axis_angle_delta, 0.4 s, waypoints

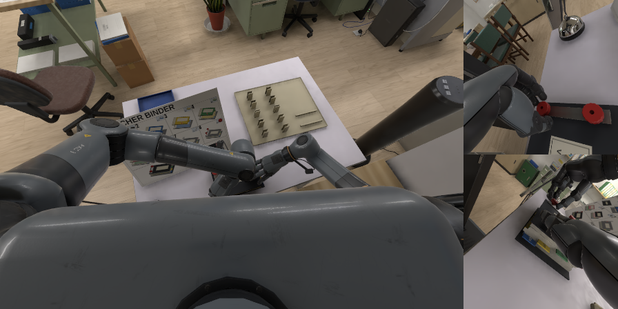R 323 -156 726, -3 24 -97, -25 94 24, 28, tips 58 103 74, 33 142 97, 6 153 101, -22 144 97. L 249 31 787, 0 0 -100, 76 -65 0, 29, tips 17 -24 124, 26 -70 125, 6 -70 124, -13 -42 61. Base. Head -4 68. Camera 105 -3 1499, 38 -3 -93, -7 -100 0

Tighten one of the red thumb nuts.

right position: -0.1 -0.5 -1.1; rotation: -0.99 -0.10 -0.04 3.9; gripper: 1.3; thumb: 0.0 0.0 0.0; index: -0.1 -0.5 0.5; middle: 0.0 -2.1 1.8; ring: 0.1 0.0 0.0
left position: 0.1 0.2 0.0; rotation: 0.00 0.00 1.00 54.3; gripper: 2.9; thumb: 0.0 0.0 0.0; index: 0.0 0.0 0.0; middle: 0.0 0.0 0.0; ring: 0.0 0.1 0.5
base: 0.0 0.0 0.0
